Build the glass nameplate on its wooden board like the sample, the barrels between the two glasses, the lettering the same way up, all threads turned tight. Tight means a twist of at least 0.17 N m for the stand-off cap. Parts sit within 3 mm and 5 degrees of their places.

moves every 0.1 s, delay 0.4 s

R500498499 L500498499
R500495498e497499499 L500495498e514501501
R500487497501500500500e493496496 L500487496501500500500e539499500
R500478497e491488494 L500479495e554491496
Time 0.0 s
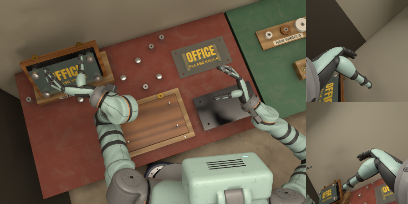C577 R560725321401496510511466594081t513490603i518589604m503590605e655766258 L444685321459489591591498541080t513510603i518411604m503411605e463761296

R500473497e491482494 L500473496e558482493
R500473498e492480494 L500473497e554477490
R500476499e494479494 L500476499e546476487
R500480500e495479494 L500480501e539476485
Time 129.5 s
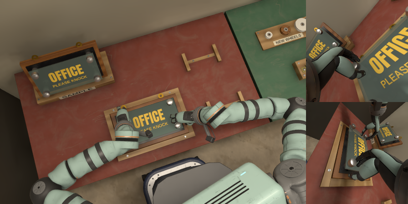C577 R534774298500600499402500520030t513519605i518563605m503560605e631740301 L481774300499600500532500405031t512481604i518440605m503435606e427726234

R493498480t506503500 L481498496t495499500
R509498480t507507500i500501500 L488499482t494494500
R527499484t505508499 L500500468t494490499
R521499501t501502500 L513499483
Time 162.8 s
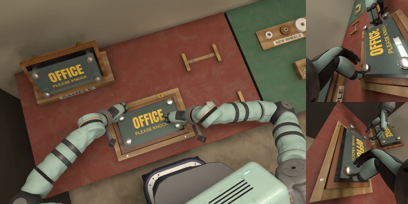C577 R527774296501600500402501520030t508516604i518558605m503559605e621748299 L475768301500600500439500421033t513484604i518438606m504438605e420707224

R521498500t504505500
R506499519t499500500
R507500527m499497499
R511500527t497498500m498493499
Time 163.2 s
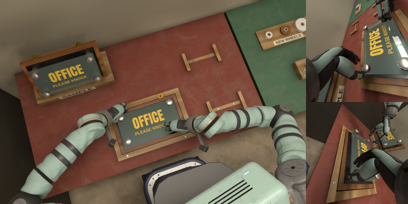C577 R530774288500600500402500520029t513518605i517559605m503559605e621751297 L474767301500600500439500421033t513484604i518438606m504438605e419707224

R493500519i499497500m499491498
R474499508i498490500m500497500
R484498493i500496500m499500500
R505498483i500499500m500501500e503506494
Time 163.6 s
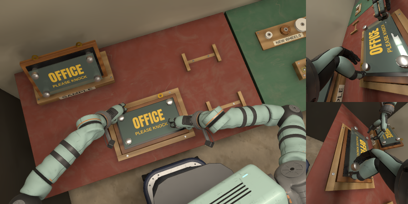C577 R534774294500600500402500519033t514520605i519567606m504564606e627748297 L474768301500600500439500420033t513484604i518438606m504438605e419707224

R510498485t503502500m500501500e508505493
Ri500501500
Rt501501500
hold
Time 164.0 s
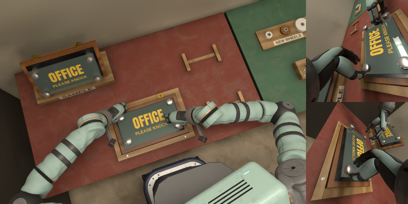C577 R529774296501600500402501520029t509517605i518559605m503559605e621748299 L475768301500600500439500421033t513484604i518438606m504438605e419707224

hold
hold
Rt500505500i500495500m500495500
R502499500
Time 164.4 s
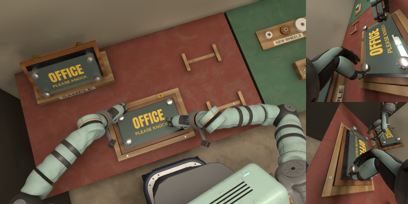C577 R530774293501600500402501520028t513519605i518559605m503559605e623749298 L474767301500600500439500420033t513484604i518438606m504438605e419707224

Rt500505500i500495500m500495500
Ri500494500m500495500
Rt500501500i500499500m500499500
Rt501513496i500492497m500496498
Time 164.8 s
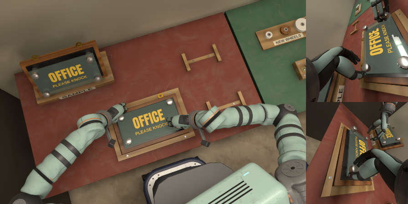C577 R530774293501600500402501520024t513521605i518557605m503557605e623749298 L474767301500600500439500421033t513484604i518438606m504438605e419707224

Rt502525490i499484493m500493496
R501499499500501500500t504533485i499479491m501490495
R501498499500505500500i499479491
R500498499500508500500i499478491m501490496
R500498499500510500500
R500498499500511500500t505531485i494483492 L501498499
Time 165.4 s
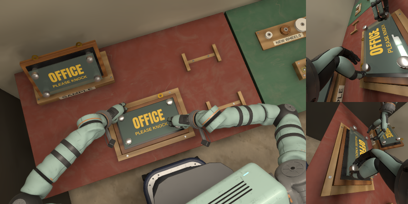C577 R531774294501600500402501520017t513524604i518554605m503553605e624749298 L474767301500600500439500420033t513484604i518438606m504438605e419707224

R500498499500511500500t506531485i491488494m500487494
R500498500500511500500
R500498502500511500500t510530486i495485493
R501498504501512500500t513530485i498485493
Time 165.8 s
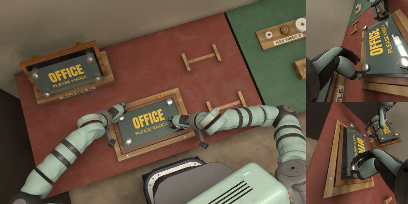C577 R531774294501600500405501530012t511526604i525547603m504554605e623751297 L475767301500600500439500421033t513484604i518438606m504438605e419707224

R502498505501512500500t505527486m501484493
R504498505501511500500t498520489i499485493m501485495
Rt495514493
hold
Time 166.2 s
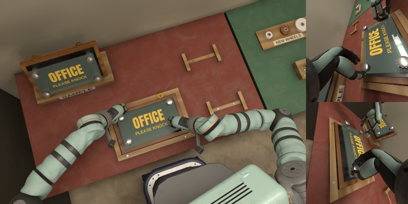C577 R530774292500600499411501545011t513529603i518548604m503556605e620753295 L474767300500600500439500420033t513484604i518438606m504438605e419707224

R506499503500501499500t496514492i500483492m501486494
Ri501482492
Rt496513493
R506498501t497511495m502488495
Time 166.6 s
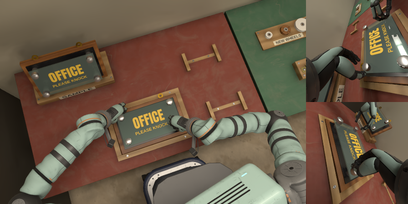C577 R529774293500600499418500557000t521542598i517547603m502553605e618756293 L474767301500600500439500420033t513484604i518438606m504438605e419707224

R504497499t495501500i501489495m501494497
R501495498t492482506i502503500m500505499
R501491498t491472507i501514501m500509500
R502488498499500500500t491472506i501515501m500511500
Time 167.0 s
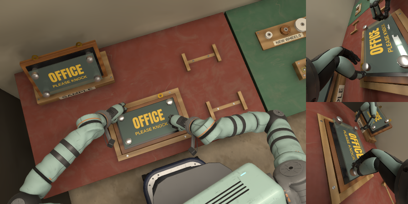C577 R529774293500600499418501557000t521546597i515547604m502550605e617755293 L474768301500600500439500421033t513484604i518438606m504438605e419707224

R502491500500497499500t490474504i501512501m501509501
R501495501500493500500t495488500m501505500
R502497501500490501500t499497500
R503497501500488500500
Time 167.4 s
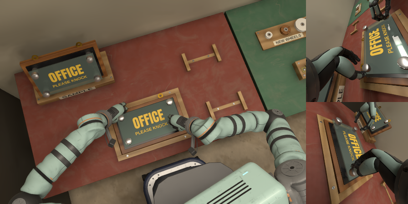C577 R529772293501600499418501557003t520537601i517551604m503554604e616755294 L475767301500600500439500421033t513484604i518438606m504438605e420707224

R503496500500486500500t501502500
R503495500500485501500
R503495501500486501500
R503496501500488500500
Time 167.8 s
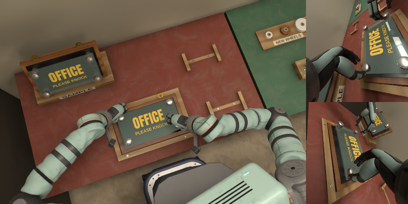C577 R529770293501600499413501550036t512514604i517562605m504563605e617753296 L474767301500600500439500420033t513484604i518438606m504438605e420707224

R502497500500491500500
R502498500500494500500
hold
hold
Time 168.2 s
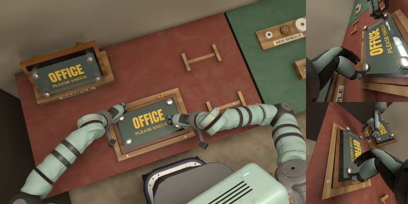C577 R530768294500600499404501529034t512516604i518563605m504563605e621749298 L475767301500600500439500420033t513484604i518438606m504438605e419707224

hold
R501505499501500500500
R501511499t501509499i500495499m500498500
R501512499500500501500t500502500i500498500
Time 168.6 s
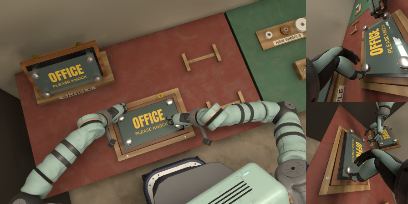C577 R531768294501600499402501520034t512516604i518563605m504563605e622748299 L475767301500600500439500421033t513484604i518438606m504438605e419707224

R501509499t501506499i500496500m500498500e503509491
R501504499t501516496i500489498m500494499
R501500499501500500500t500502500i500499500m500499500
Rt499495501i500503500
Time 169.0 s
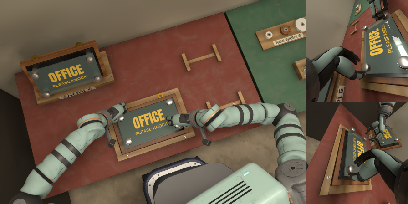C577 R531771294501600500402501520029t513520604i518560605m504562605e623749298 L474767301500600500439500420033t513484604i518438606m504438605e419707224

Rt499493501i500504501
Rt500496501i500499501m500498501
R501499499t500499500i500496500m500496500
Ri500494500m500495500
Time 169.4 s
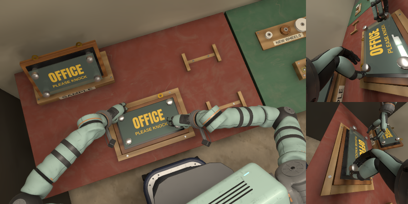C577 R531774294500600500402500520022t513524604i518557605m504559605e624751295 L475767301500600500439500420033t513484604i518438606m504438605e419707224

R501499499i500494500m500495500
R501499499i500499500m500495500
Ri500500499m500495500
Rt501511498i500490497m500497498
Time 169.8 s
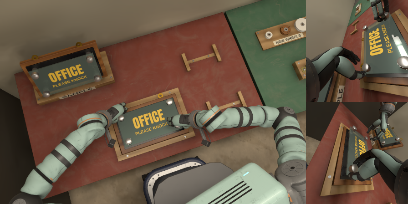C577 R531774294500600500402500520025t512519604i518557605m504557605e624752295 L474767301500600500439500421033t513484604i518438606m504438605e419707224

Rt502523493i499482494m500493496
Rt503531487i499477491m500490495
R502499499500504500500
R502498499500509500500t504528488i499477490m501490496
R501498499500511500500i499476490m501490496
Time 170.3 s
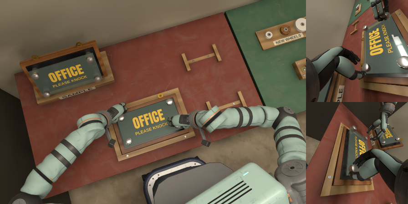C577 R530774294500600501402500520018t513523604i518554605m504553605e624752295 L474767301500600500439500420033t513484604i518438606m504438605e419707224

R501499499500511500500
R501499499500511500500i498477490
R502498499500511500500
R502498499500511500500t508529487
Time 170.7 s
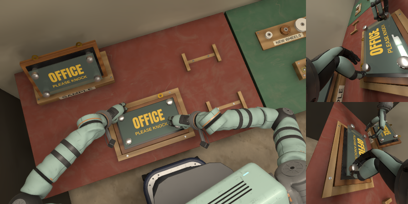C577 R531774294500600501404500528015t511525603i518553605m504552605e623752295 L474767301500600500439500420033t513484604i518438606m504438605e419707224

R501499499500511500500
R501499498500511500500
R501498498500510500500t511529487m500489495
R502498499500506500500
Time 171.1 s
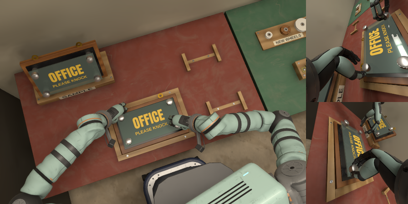C577 R530774294500600500410500544015t509525603i520552605m504553605e621755293 L474767301500600500439500420033t513484604i518438606m504438605e419707224

hold
R502499499500501500500t513529487
hold
R502498499500501500500t514529487
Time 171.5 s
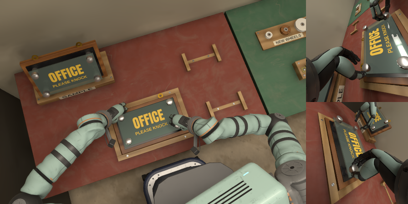C577 R530774294500600500418500557014t507525603i520551605m504553605e618758291 L474767301500600500439500421033t513484604i518438606m504438605e419707224

R501498498500505500500
R501499498500510500500t515529487i496478490
R501499498500512500500
R500498498500513500500t516529486i496477489
R500498498500513500500
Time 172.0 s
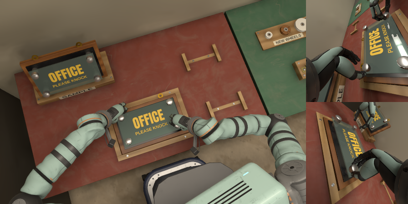C577 R530774294500600500419500559014t508525603i521551605m503553605e618758290 L474767301500600500439500420033t513484604i518438606m504438605e419707224

R501499498500513500500
R501499499500513500500t506528487i498478489
R502498498500512500500t493516493i498480491m501488495
R504497497500512500500t492507497i499481491m501489496
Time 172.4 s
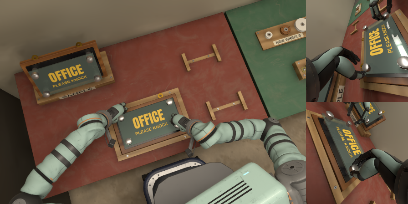C577 R530774294500600500431500572015t515525604i519551605m503553605e614761287 L474767301500600500439500421033t513484604i518438606m504438605e419707224

R504497497500512500500t493506498
R504498497501512500500
Rm501488495
R504498498500502499500
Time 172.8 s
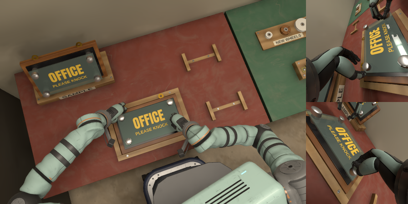C577 R529774294500600500445500584000t524546595i517546604m503550604e608766281 L474768301500600500439500421033t513484604i518438606m504438605e419707224

Rt493508495i499479490m501486494
R505498497500501500500t493508496
Rt492502500i499484494m502489496
Rt491495502i499490496m502491497
